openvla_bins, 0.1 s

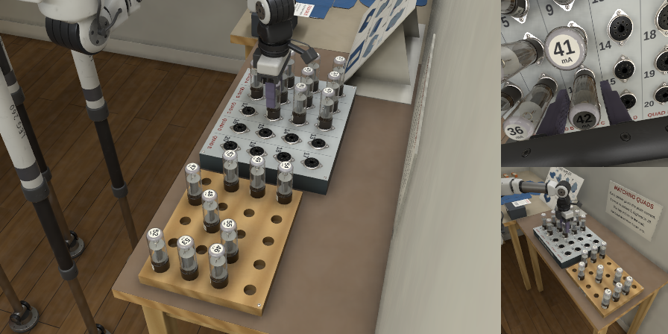R 54 -164 1268, 2 72 69, -30 66 -69, 42. Base. Camera 861, -1 -72 -69

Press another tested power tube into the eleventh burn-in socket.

128 128 128 128 128 128 98 128 128 128
